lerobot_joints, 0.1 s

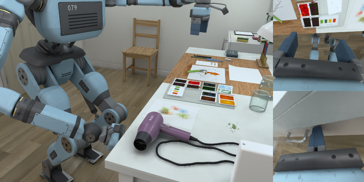R joints 29 43 -66 83 -132 -9 -152, 623 -232 36, 74 62 -28, 47 -76 -45, 0. L joints 89 35 -83 87 89 -97 52, 666 212 415, 0 0 -100, 0 -100 0, 94. Torso joints 253. Camera 1027 -843 570, -51 76 -40, 83 56 3
{"right_j1.pos": 29.0, "right_j2.pos": 42.7, "right_j3.pos": -66.2, "right_j4.pos": 82.7, "right_j5.pos": -131.7, "right_j6.pos": -9.0, "right_j7.pos": -151.7, "right_grip.pos": 0, "left_j1.pos": 89.5, "left_j2.pos": 35.3, "left_j3.pos": -83.1, "left_j4.pos": 87.1, "left_j5.pos": 89.3, "left_j6.pos": -96.6, "left_j7.pos": 51.8, "left_grip.pos": 100, "t1.pos": 253.3}

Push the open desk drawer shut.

{"right_j1.pos": 30.0, "right_j2.pos": 42.2, "right_j3.pos": -66.8, "right_j4.pos": 81.9, "right_j5.pos": -131.7, "right_j6.pos": -9.0, "right_j7.pos": -151.2, "right_grip.pos": 0, "left_j1.pos": 89.5, "left_j2.pos": 35.3, "left_j3.pos": -83.1, "left_j4.pos": 87.0, "left_j5.pos": 89.3, "left_j6.pos": -96.6, "left_j7.pos": 51.7, "left_grip.pos": 100, "t1.pos": 253.3}
